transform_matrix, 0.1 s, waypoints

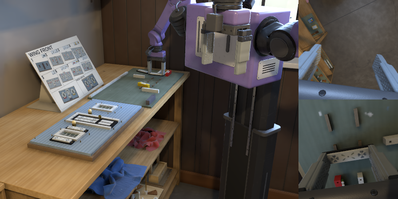R -77 -656 52, 0 0 -100, 57 -82 0, 71. L 401 300 396, 0 0 -100, 0 100 0, 94. Base. Camera 947 816 600, -51 -77 -37, -83 55 -1
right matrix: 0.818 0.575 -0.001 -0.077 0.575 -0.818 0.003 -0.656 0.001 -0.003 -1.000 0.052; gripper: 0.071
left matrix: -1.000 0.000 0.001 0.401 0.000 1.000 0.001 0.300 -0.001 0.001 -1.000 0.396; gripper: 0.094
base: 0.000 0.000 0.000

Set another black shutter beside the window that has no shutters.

right matrix: 0.822 0.569 -0.005 -0.023 0.569 -0.822 -0.004 -0.625 -0.006 0.001 -1.000 0.080; gripper: 0.061
left matrix: -1.000 0.000 0.000 0.401 0.000 1.000 0.000 0.301 0.000 0.000 -1.000 0.395
